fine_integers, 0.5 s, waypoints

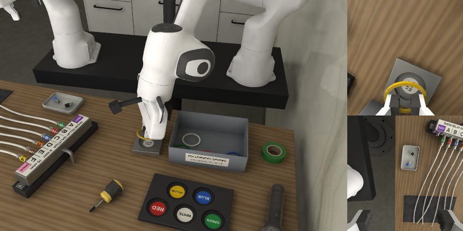R 365 -295 1086, 2 16 -99, 100 -4 1, 80. L 521 61 835, 25 -16 -95, -90 -40 -17, 13. Camera 1116 232 1423, -75 -12 -65, -17 99 1
36533,-29505,108587,-21931,-20988,-1886,8000,52124,6136,83498,-25826,17150,-4756,1317

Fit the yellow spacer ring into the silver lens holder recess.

36549,-29476,108594,-21932,-20988,-1875,8000,52218,6218,80953,-26031,17204,-2544,1600
